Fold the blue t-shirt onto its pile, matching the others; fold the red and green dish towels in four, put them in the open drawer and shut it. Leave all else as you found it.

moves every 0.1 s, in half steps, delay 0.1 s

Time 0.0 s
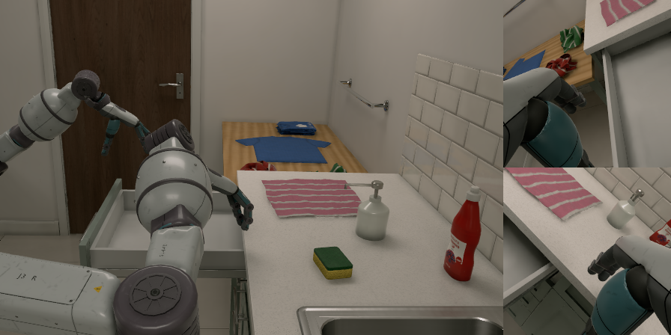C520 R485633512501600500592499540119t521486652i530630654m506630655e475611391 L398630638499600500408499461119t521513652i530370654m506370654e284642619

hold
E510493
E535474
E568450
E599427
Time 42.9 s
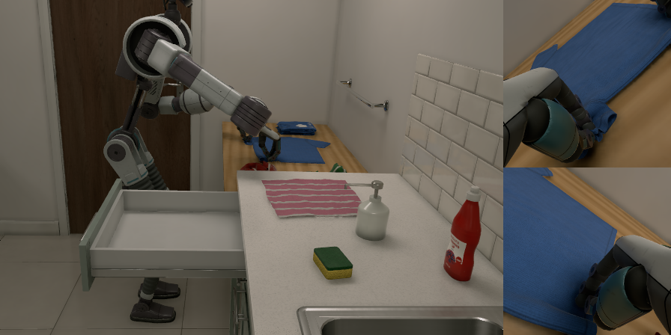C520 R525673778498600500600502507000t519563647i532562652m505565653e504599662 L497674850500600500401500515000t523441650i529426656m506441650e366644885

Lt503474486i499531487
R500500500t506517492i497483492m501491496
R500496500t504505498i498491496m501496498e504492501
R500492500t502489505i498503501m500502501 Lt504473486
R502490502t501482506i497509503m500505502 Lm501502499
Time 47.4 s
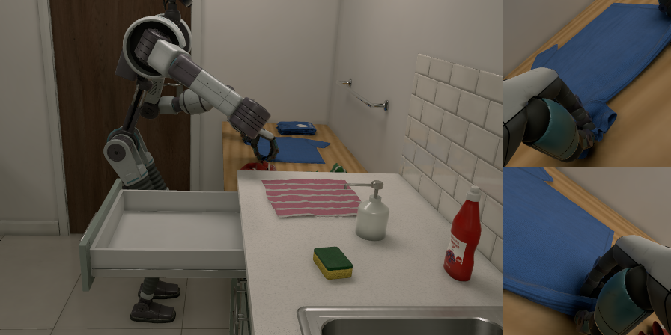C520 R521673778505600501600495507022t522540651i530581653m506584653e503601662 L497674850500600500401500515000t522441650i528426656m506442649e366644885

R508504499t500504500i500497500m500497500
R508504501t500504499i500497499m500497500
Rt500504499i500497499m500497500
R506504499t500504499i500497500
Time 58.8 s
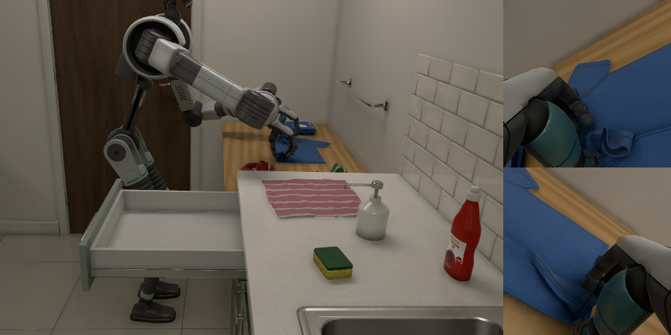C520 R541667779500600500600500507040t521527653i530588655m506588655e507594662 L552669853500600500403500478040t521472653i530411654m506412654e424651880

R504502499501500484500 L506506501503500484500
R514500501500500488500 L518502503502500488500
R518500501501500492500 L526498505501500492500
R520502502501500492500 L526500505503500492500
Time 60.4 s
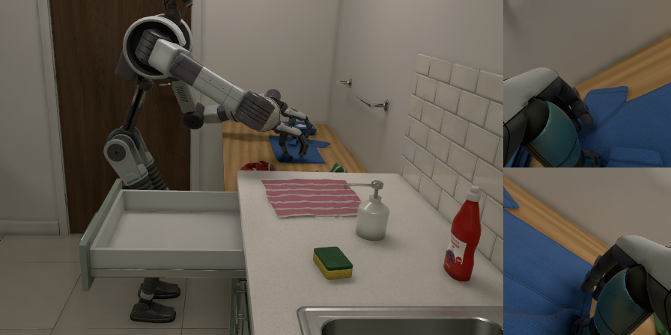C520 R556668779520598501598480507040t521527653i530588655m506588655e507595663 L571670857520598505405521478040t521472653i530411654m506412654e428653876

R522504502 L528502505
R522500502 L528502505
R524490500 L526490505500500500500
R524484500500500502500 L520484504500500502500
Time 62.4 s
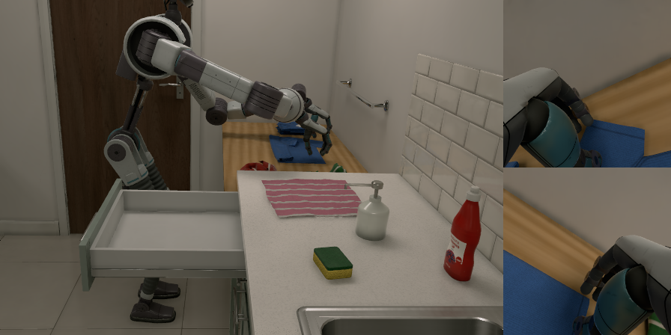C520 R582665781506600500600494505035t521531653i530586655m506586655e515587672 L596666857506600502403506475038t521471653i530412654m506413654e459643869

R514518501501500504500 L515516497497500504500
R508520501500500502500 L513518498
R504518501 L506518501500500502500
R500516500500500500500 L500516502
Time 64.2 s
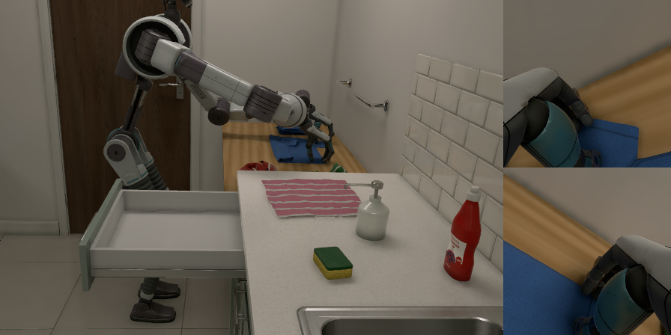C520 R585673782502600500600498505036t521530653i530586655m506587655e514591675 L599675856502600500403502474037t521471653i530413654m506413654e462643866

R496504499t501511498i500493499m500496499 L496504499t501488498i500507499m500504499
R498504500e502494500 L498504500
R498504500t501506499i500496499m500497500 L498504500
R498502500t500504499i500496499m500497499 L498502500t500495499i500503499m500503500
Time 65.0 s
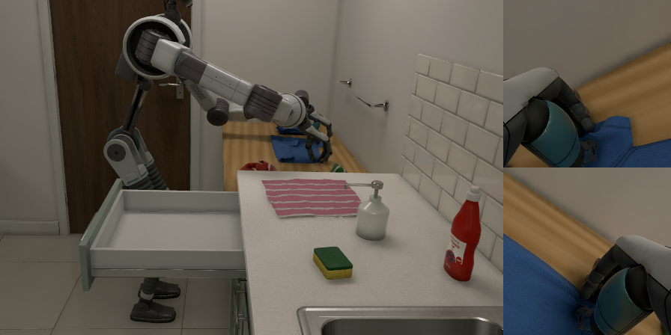C520 R583673782502600500600498505014t522544651i530576653m506580653e514590675 L597675856502600500403502474015t522456651i530423653m506420653e460644866

R496502499 L496502499i500502500
R496502499t500503500i500497500m500497500 L496502499t500498500i500502500m500502500
R496502499i500497500 L496502497t500498500i500503500m500502500
R496502499t500503500m500497500 Lt500498500m500502500
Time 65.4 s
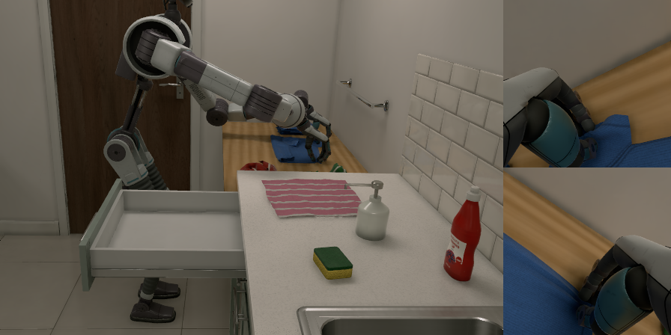C520 R582673781502600500600498505008t523547651i530573653m506577653e514590674 L596676856502600500403502474010t522453651i530425653m506422653e459644866

R496504499t500503499i500497499m500497500 L496502499t500498500i500502500m500502500
Ri500497499 L496502499t500498500i500502500m500502500
R498502502t500503499i500496499m500498500 Lt500498500i500502500m500502500
Lt500498500i500502500m500502500
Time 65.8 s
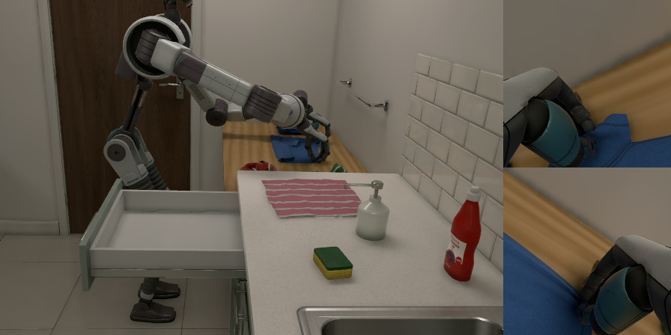C520 R582673781502600500600498505003t523549651i530571653m506573653e514590674 L595676855502600500403502474005t523451651i530427653m506424653e459645867

Lt500498500i500502500m500502500
R500504500m500499500 Lt500497499i500502500m500502500
Rt500503499 Li500503499m500502500
Rm500499500 Lt500497499m500502500
Ri499496499
hold
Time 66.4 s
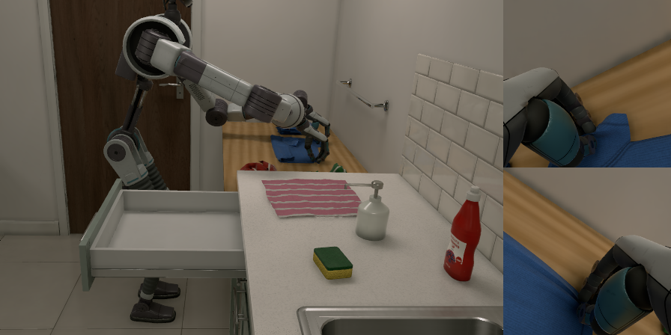C520 R581673782502600500600498505002t523549651i529570653m506572653e514590674 L595676855502600500403502474000t523449651i530429653m506428653e459645866

Lm500501500
Rt500504499m500499500
hold
Lt500497499i500503500
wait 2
R500498500m500499500 L498494500t500496499i500503499m500501500
R498494500 L498486500
R498490500500500498500 L498480500500502500500
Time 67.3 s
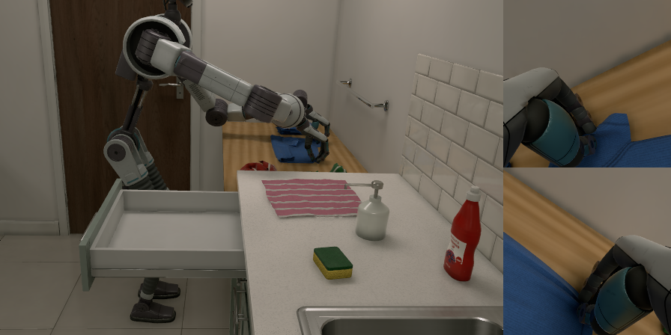C520 R581673782502600500600498505001t522549651i529570653m506571653e514590674 L595675855502600500403502474000t523449651i530430653m506429653e459645867

R498486500t500504499i500496499 L498478502i500504499m500501500
R498486500 L496478501t500496499
R500488500 L496478499500502500500
R500492500498500498500t500504499i500496499m500499500 L494480499500502498500t500495499m500501500
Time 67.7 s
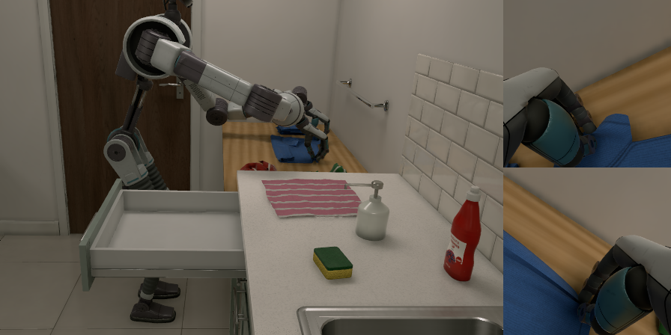C520 R581670781503600501600497505000t522550651i529570653m506570653e514590673 L595670855502600500403502475000t523449651i530430654m506430653e459644868

R498492500499500496500 L492482501500504498500
R494492499501500496500 L488484500500504498500i500505499
R494492499501500496500i500495499 L488482500501504496500t500495498
R496492499t500505499m500499500 L488482498m500501499
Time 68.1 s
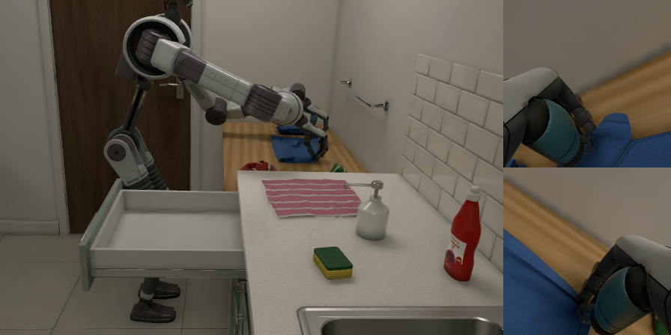C520 R580668781506600500600494505000t522550651i529569653m506570653e514589672 L593666855504600501403504478000t523449651i530430654m506431653e458644869

R496494499500500498500 L490480498500504498500t500494498i499506498
R496492499501500496500 L490480500501504496500m500501500
R496494499t500506498i500494498m500498499e500494498 L490484500
R498496502500500498500e502492500 L492490501500502498500
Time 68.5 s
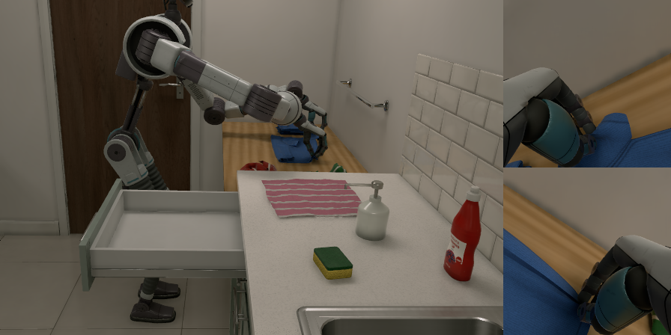C520 R580667781508600501600492505000t522551651i530569654m506569653e513589671 L591662855507600501402507480000t522449651i530430654m506432653e455644871

R500498502 Lm500501500
Rm500499500
hold
hold
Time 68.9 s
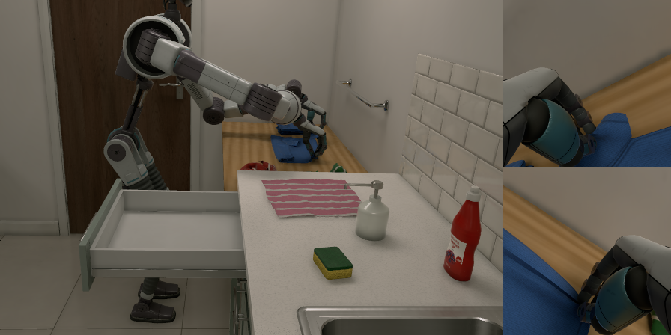C520 R579666782509600501599491505000t522551651i530568654m506568653e514588671 L590661855507600501402507481000t522449651i529430654m506432653e454644872

hold
R496496499499500496500 L486490499500502498500
R492494499499500494500 L474480499501504494500
R490492500499500492500 L468474498501506492500
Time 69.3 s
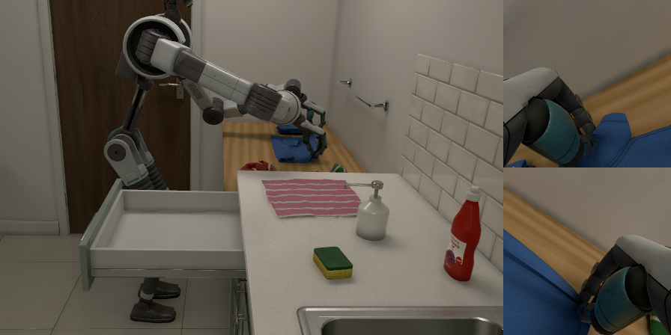C520 R579666781510599500599490505000t522551651i530568654m506568653e514588671 L588660855508600501402508482000t522449651i529430654m506432653e453644873

R488492500501500492500 L468474498501506492500
R490494500501500492500 L468474498501506492500
R492494499499500492500 L470478499501508492500e467502526
R490494500499500492500 L468482498501508492500e465502526
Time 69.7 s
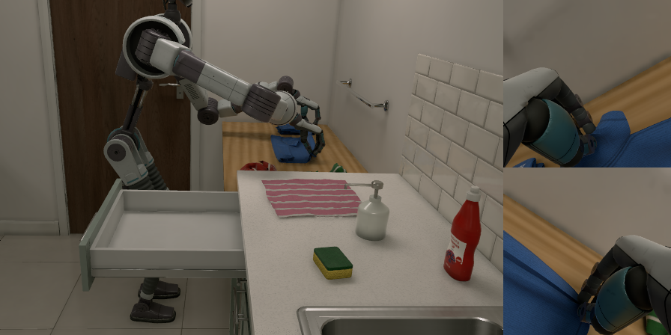C520 R577664781516599501599484505000t522551651i530568654m506568653e513589670 L582654854515599502402515487000t522449651i529430654m506432653e446646876

R488496500499500492500 L465486500499506492500e460504521
R486496499499500494500 L464488499499506492500
R486496499501500494500 L462490499499506492500
R486498499501500492500 L462492497501506492500
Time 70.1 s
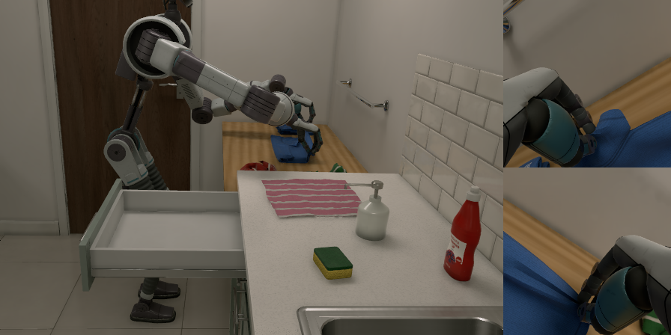C520 R575663781522598501598478505000t522551651i530568654m506568653e512590669 L575650854521598502403521492000t522449651i529430654m506432653e438646881

R486498499499500492500 L464492497501506492500
R488498500499500492500 L465498500500506490500
R490502500499500492500 L464510499500508490500
R488506500500500490500e496506497 L462518499499508492500
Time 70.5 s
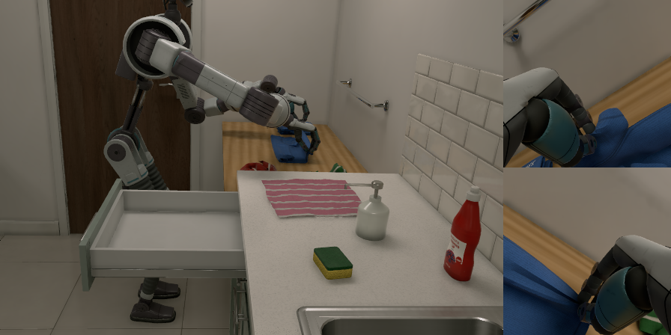C520 R573662781527596501596473505000t522551651i530568654m506568653e511592667 L567650854528596501404528496000t522449651i529430654m506432653e428647884

R488504500500500490500 L464516499499508492500
R488504500502500490500 L464516499499508492500
R488506500501500492500 L465516500500508490500
R490506498499500492500 L470520499500506490500
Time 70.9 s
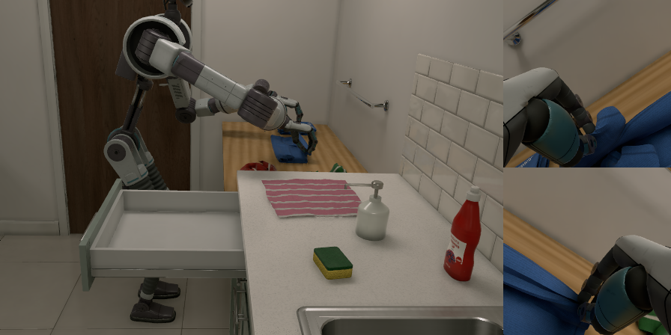C520 R570663781534594502594466505000t522551651i530568654m506568653e510593667 L559653853534594499406534502000t522449651i529430654m506432653e415648887

R494508499500500490500 L476526500499506492500
R496512501500500490500 L480528500499506492500
R496510501500500490500 L480528500498506489500
R496508499500500490500 L480530500498506489500
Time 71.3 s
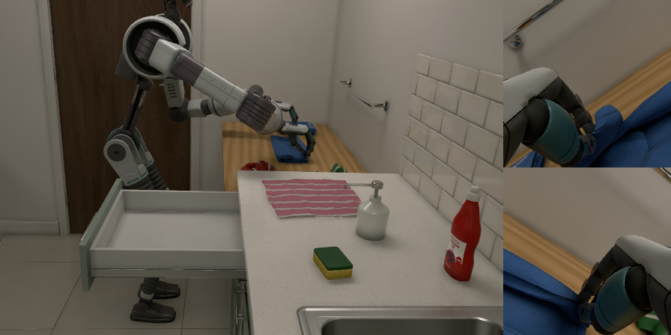C520 R569665781541591502591459505000t522551651i530568654m506568653e508596667 L554658853541591497409541506000t522449651i529430654m506433653e404648888

R496508499500500490500 L480530500499506492500
R498510500499500492500 L486528499499506492500
R502514500501500494500e499506504 L492528501499504492500
R506516499501500494500 L496528501499502494500
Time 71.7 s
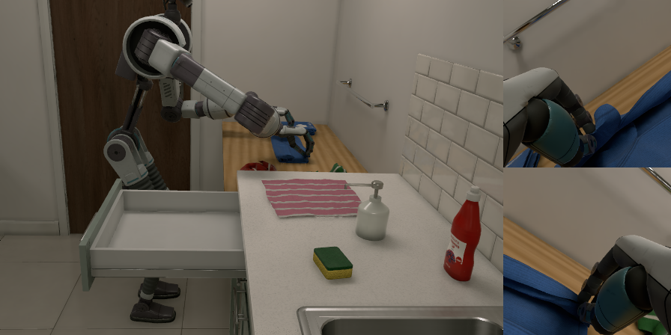C520 R569666781547588502588453504000t522551651i530568654m506568653e507599667 L551664853547588495412547510000t522449651i529430654m506433653e396648889

R506512499501500492500 L496526499499502494500
R504506501 L498516500
hold
hold
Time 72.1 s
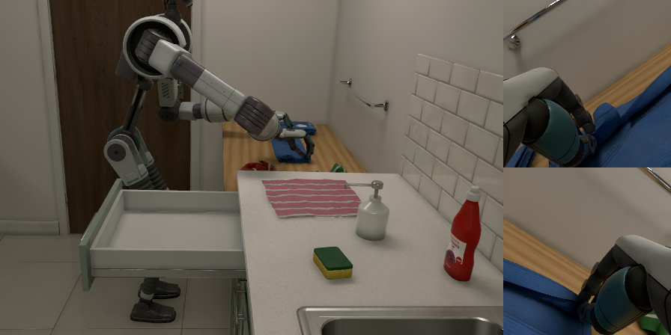C520 R570668781550587503586450504000t522551651i530568654m506568653e507601668 L550668853550587494414550511000t522449651i529430654m506433653e392648888

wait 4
L502498498
hold
L500500500
hold
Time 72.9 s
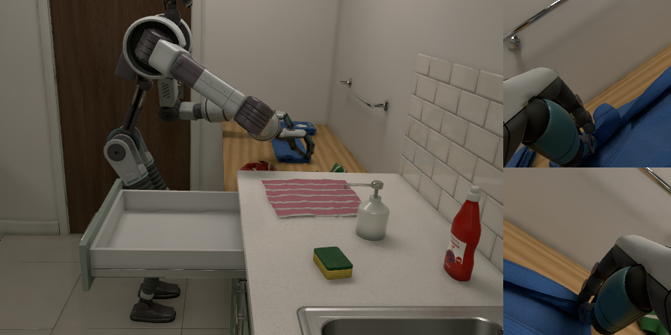C520 R570668781550587503586450504000t522551651i530568654m506568653e507601668 L551668853550587494414550511000t522449651i529430654m506433653e392648887

hold
hold
R498500500t501505499i500495499 L498500500t500495499
Rt501500500i500499499m500502500 L496498499t500500501i500502499m500498500
R496498499t500494501i500504500m500504501 L496498501t499506501i500498500m500495501
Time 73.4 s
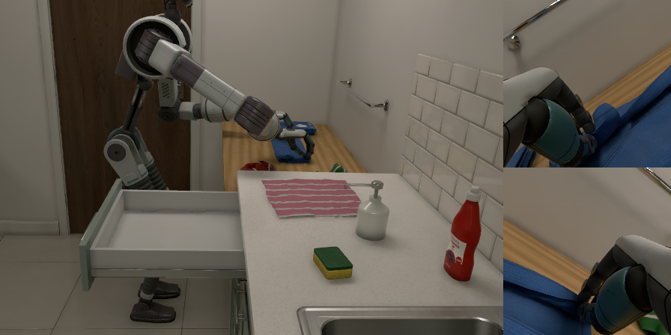C520 R570668781550587503586450504000t522551651i530568654m506568653e507601668 L550668853550587494414550511000t522449651i529430654m506433653e392648888

R496496499t500493502i500504501 L496498501t499507501
R496498499t500490502i500508501m500506501 L496498501t500511501i500494501m500494501
R496498499t500495501i500503501m500503501 L496496501t500505501i500498501m500498501
R496498499t500494500i500505500m500505500 L496496501t500505500i500496500m500496500
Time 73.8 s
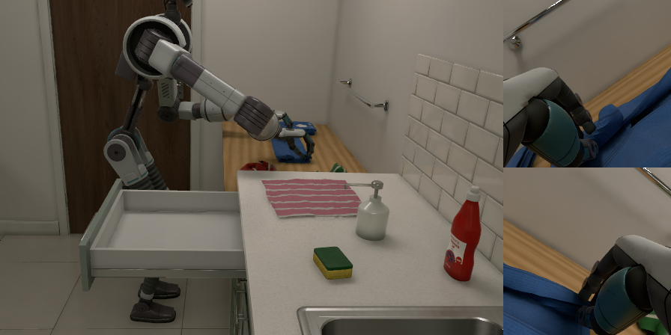C520 R569668781550587503586450504011t522542653i530574654m506574654e507601668 L549667853550587494414550511011t521458653i530426655m506426654e391648888

R496498499t500499500i500501500m500501500 L496498499t500501500i500499500m500498500
R496498501t500496500i500504500m500504500 L496498499t500504500i500495500m500495500
R496498501t500499500i500501500m500501500 L496498501t500502500i500498500m500498500
R496496501t500496500i500504500m500505500 L496498501t500505500i500496500m500496500
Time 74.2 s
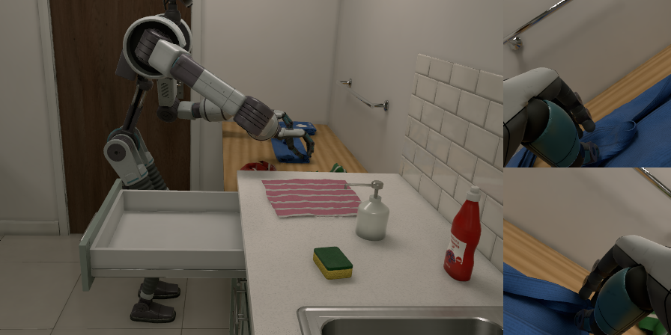C520 R568667781550587503586450504018t521539653i530577655m506577654e506601667 L549666853550587494414550511018t521461653i530423655m506422654e390648888

R496498499t500499500i500501500m500501500 L494498501t500501500i500499500m500499500
R496498499t500496500i500504500m500504500 Lt500504500i500496500m500496500
R496498499t500499500i500501500m500501500 L496498501t500502500i500498500m500498500
R496498499t500495500i500504500m500504500 L496498501t500505500i500495500m500495500
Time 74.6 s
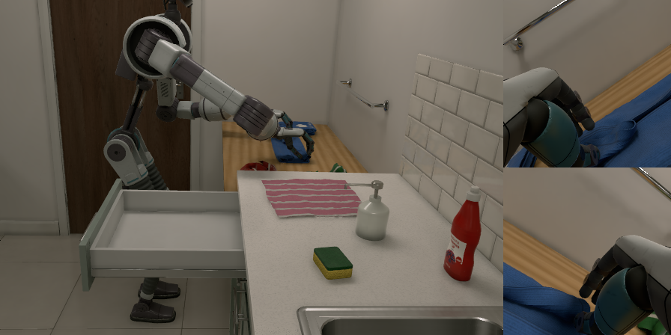C520 R567667781550587503586450504024t521536653i530580655m506580654e506601667 L548666853550587494414550511025t521465653i530419655m506419654e389647888

R496498499t500493500i500507500m500507500 L496498501t500507500i500493500m500493500
Rt500493500i500507500m500507500
hold
hold
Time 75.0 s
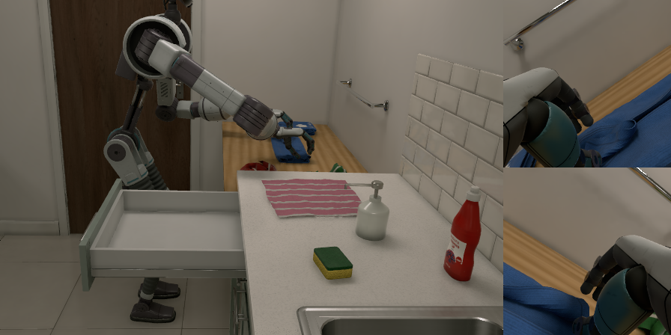C520 R567666781550587503586450504038t521529653i530587655m506587654e506601667 L547666854550587494414550511039t521471653i530412655m506412654e389647889

hold
R506496503498500510500e510484502 L506496499501500508500
R509494506498500520500e514474503 L511494498503500519500
R515490507500500524500e514472503 L516492499504500523500
R513496504500500524500e512476502 L516496499504500525500
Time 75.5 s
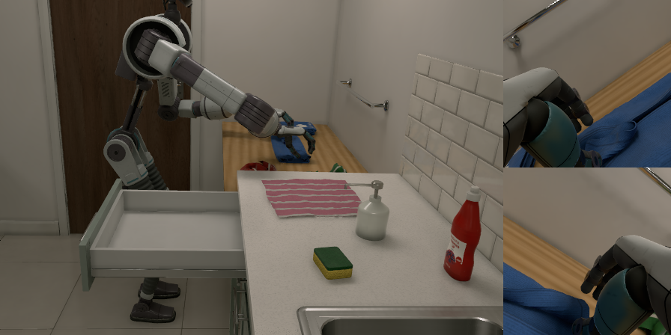C520 R567665781544590502590456504040t521528653i530588655m506588654e508598667 L548665853544590495411545511040t521472653i530412655m506412654e393646891

R514494503498500524500 L514494499502500525500
R511492504498500524500 L515492497502500523500
R511494504500500524500 L514494499504500523500
R513494504500500522500 L514494499504500525500
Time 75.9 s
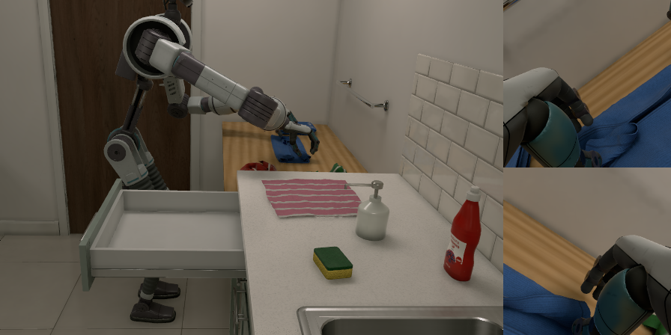C520 R569665782528596501596472505040t521528653i530588655m506588654e510594668 L550664853528596497405528511040t521472653i530412655m506412654e405643895

R512496502500500524500 L513496498502500523500
R508502501500500524500e513480508 L509504496502500523500
R506502501500500522500e513480508 L507506497502498521500
R508502501500500522500 L507504497502498521500
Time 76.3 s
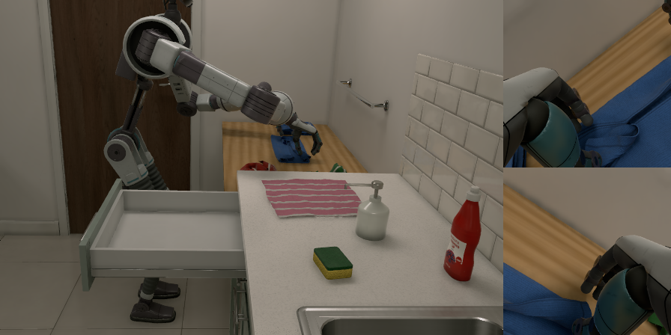C520 R571665783510599501599490505040t521528653i530588655m506588654e512590670 L552665853511599499401511512040t521472653i530412655m506412654e417641897

R508504503500500524500 L507504497502498521500
R508504501498500524500 L507504495502498521500
R508504501498500524500 L509506498502498521500
R506504501500500522500 L505506497502498521500
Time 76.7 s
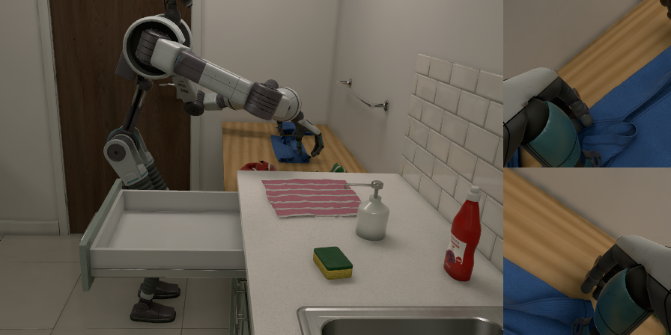C520 R571666783493600500600507505040t521528653i530588655m506588654e515587673 L553666852496600501401496510040t521472653i530412655m506412654e427639896

R498502500501500516500 L494504499501498516500
R488500500500500512500 L480502498500500510500
R482498499498502510500 L473498501501500506500
R482498499499500508500e502492500 L471498501501500506500
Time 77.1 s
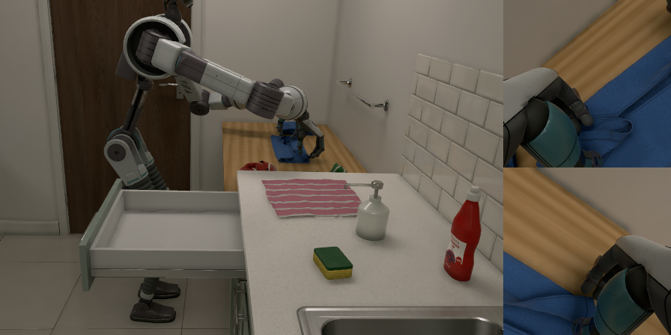C520 R571667783480598499598520506040t521528653i530588655m506588654e515587675 L551667852484599501402484509040t521472653i530412655m506412654e432638895

R484500499501500508500 L474500499501500508500
R484500499500500510500 L476502500501500508500
R484502499500500510500 L476502500501500508500
R484500499498500510500 L473500501501500506500
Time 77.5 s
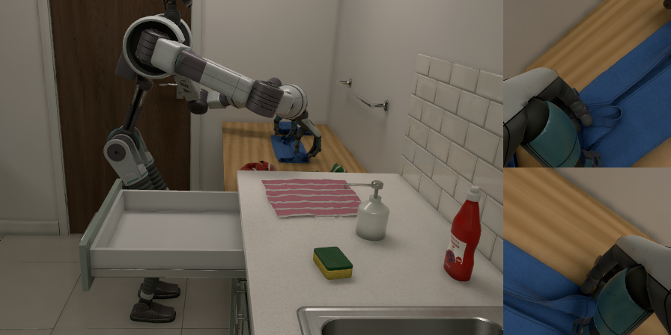C520 R567666783473596499596527505040t521528653i530588655m506588654e516586675 L545667852479598502403479509040t521472653i530412655m506412654e430637897

R482500499 L471500503
R480500500500500502500 L469502502500500502500
R480500500 L467502502
R480500498 L467502502
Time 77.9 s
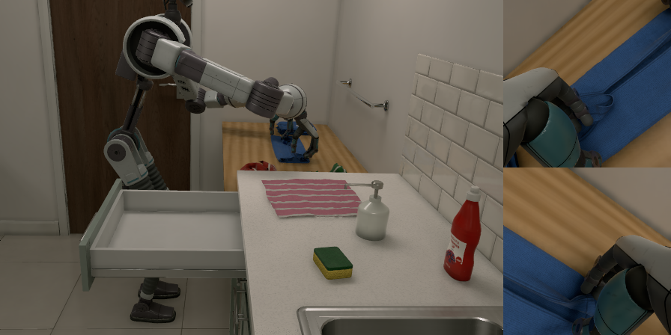C520 R563666783469595498595531505040t521528653i530588655m506588654e515586674 L539667852477597502403476509040t521472653i530412655m506412654e426636899

R480500498 L469502502
R480500498 L469502502
R480500498e499496494 L467502502
R480498498 L467500502
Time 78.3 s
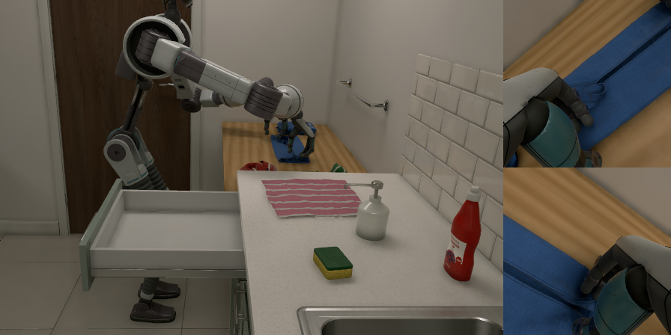C520 R558666783469595498595531505040t521528653i530588655m506588654e514587672 L532667853476597502403476508040t521472653i530412655m506412654e420636901

R482486501501500496500 L473490503500500498500
R486476499501500492500 L481478505499500496500
R486468499499500492500 L483472503499500494500
R484470499499500492500 L481472503499500494500
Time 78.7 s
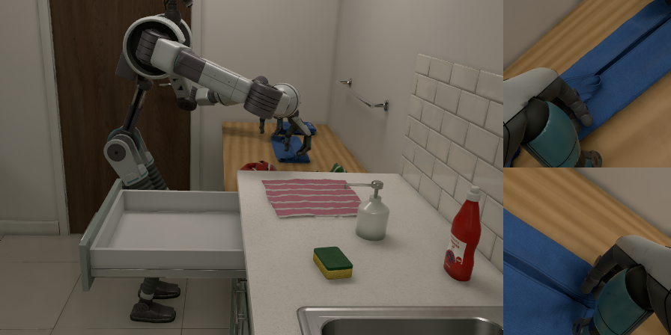C520 R555664782472596499596528505040t521528653i530588655m506588654e514586670 L526665853478598502403478509040t521472653i530412655m506412654e414634904

R486470499499500492500 L481474503499500496500
R486472499499500492500 L483476503499500496500
R492482501e503486494 L491482502
hold
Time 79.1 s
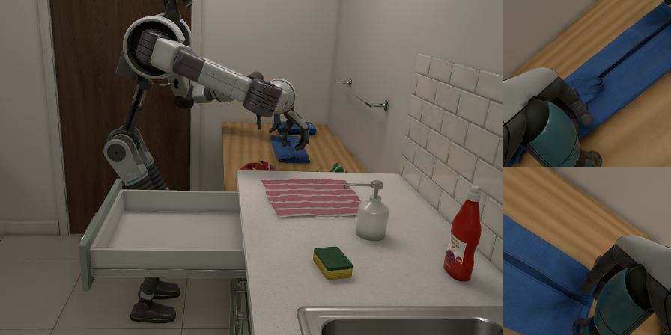C520 R552657782479598499598521505040t521528653i530588655m506588654e514584668 L523659854483598501402483509040t521472653i530412655m506412654e410632907

hold
hold
R507496497502488498500t500499500i500501500m500501500 L503496486500510498500t501502500i500499500m500499500
R511492494503474494500t500497500i500503500m500502500 L503490474499520496500t501503500i500497500m500497500
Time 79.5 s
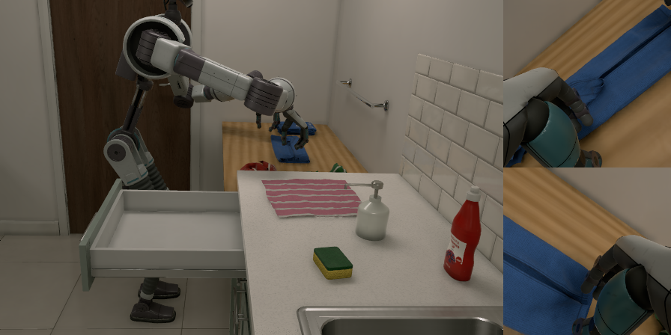C520 R551657782479598499598521505040t521528653i530588655m506588654e514583668 L523658854483598501402483509040t521472653i530412655m506412654e409632907

R514490488503470494500 L504484468499524496500
R514492488503470494500 L504486466498526498500
R516492491503470494500m500501500 L506486469498526498500
R514492492503470494500e491482474 L507488471499524496500
